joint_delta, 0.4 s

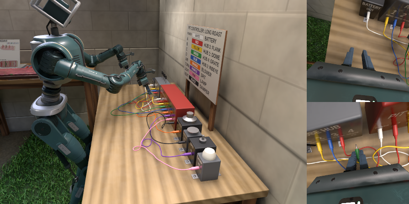R joints 64 -4 -70 67 36 -87 61, 561 71 64, 40 1 -92, 2 -100 0, 10. L joints 27 56 -20 123 53 -96 38, 450 307 131, 41 -1 -91, -1 -100 1, 26. Torso joints 400. Base. Camera 342 -1262 579, 17 90 -40, 98 -18 1

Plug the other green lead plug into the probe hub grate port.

R500481501433490542484490 L500500500500500501500500
